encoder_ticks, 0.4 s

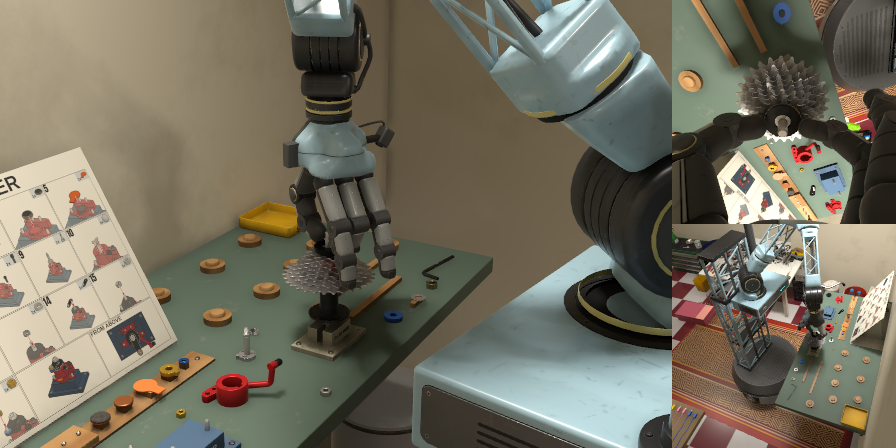R joints -48 38 -70 131 52 48 141, 524 -73 149, 0 0 -100, -95 32 0, 32, tips 0 -30 158, 30 94 177, 0 25 160, -30 94 176. Torso joints 510. Camera -206 791 618, 60 -72 -36, -77 -64 0
1500,2480,1251,3538,2638,2589,3649,32,0,-30,158,30,94,177,0,25,160,-30,94,176,510

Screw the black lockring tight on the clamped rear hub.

1486,2521,1221,3536,2671,2624,3813,35,0,-31,158,30,94,177,0,26,161,-30,94,176,510
